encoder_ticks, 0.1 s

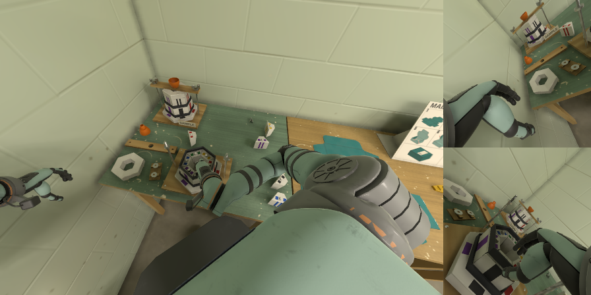R joints 32 40 -72 138 35 -141 142, 342 -132 131, 31 -7 -95, 92 -21 32, 37, tips 13 15 104, 17 64 105, 3 64 105. L joints 30 57 -23 113 76 -84 47, 487 260 192, 0 0 -100, -94 34 0, 50, tips 13 -8 105, 17 -71 106, 4 -71 105. Torso joints 303. Base. Head -33 50. Camera 92 -41 644, 49 -35 -80, -54 -84 4
2409,2500,1234,3617,2451,448,3668,37,13,15,104,17,64,105,3,64,105,2391,2695,1791,3338,2912,1087,2587,50,13,-8,105,17,-71,106,4,-71,105,303,0,0,2048,1678,2615

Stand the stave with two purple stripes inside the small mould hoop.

2378,2479,1287,3641,2457,421,3623,55,13,5,104,18,73,105,3,73,105,2391,2695,1791,3337,2913,1087,2587,51,12,-7,104,17,-71,106,4,-71,105,303,0,0,2048,1678,2615
